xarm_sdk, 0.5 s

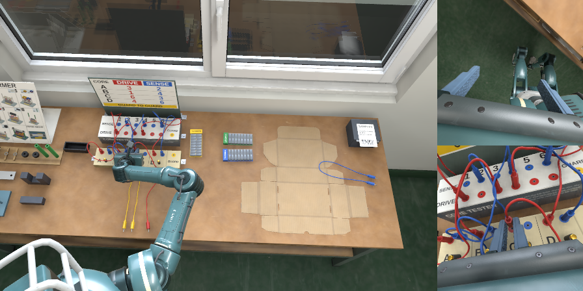R 615 -254 834, 69 -28 -67, -37 -93 0, 13. L 226 271 1116, 0 0 -100, 0 -100 0, 110. Base. Camera -117 -360 2196, 42 -16 -89, -34 -94 1
right.set_servo_cartesian([614.7, -253.9, 833.6, 179.9, -48.2, -21.6])
right.set_gripper_position(97)
left.set_servo_cartesian([225.6, 270.8, 1116.2, 180.0, 0.0, 0.0])
left.set_gripper_position(850)
base.move(0.0, 0.0, 0.0)

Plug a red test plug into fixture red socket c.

right.set_servo_cartesian([613.3, -252.8, 804.3, 179.3, -47.2, -21.2])
right.set_gripper_position(0)
base.move(0.1, 0.0, 0.0)
